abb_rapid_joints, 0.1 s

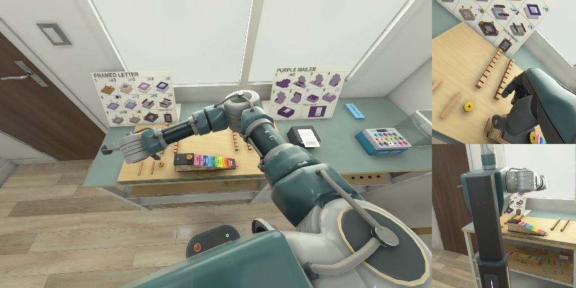R joints 76 8 -98 99 40 -94 108, 500 111 928, -1 -1 -100, 97 -26 0, 22, tips 15 21 124, 15 72 125, 6 44 74, -10 41 66, -21 39 60. Torso joints 757. Base. Head -18 56. Camera 122 -23 1466, 53 -18 -83, -31 -95 0
MoveAbsJ [76.2,7.9,-98.3,98.6,39.9,-94.5,108.5], vmax, fine, tool0;
g_MoveTo 21.9;
Set_thumb [14.8,21.3,124.3];
Set_index [15.1,72.5,125.3];
Set_middle [6.3,43.8,74.2];
Set_ring [-9.9,40.5,66.3];
Set_little [-21.1,38.8,59.7];
Set_torso [756.8];
Set_base [0.0,0.0,0.0];
Set_head [-18.2,56.0];

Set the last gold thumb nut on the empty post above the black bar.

MoveAbsJ [74.3,3.8,-100.6,91.9,38.2,-91.0,109.0], vmax, fine, tool0;
g_MoveTo 22.0;
Set_thumb [14.9,21.9,124.5];
Set_index [14.4,71.6,125.3];
Set_middle [6.3,43.9,74.4];
Set_ring [-10.0,40.6,66.3];
Set_little [-20.8,38.8,59.8];
Set_base [-0.1,0.0,0.0];
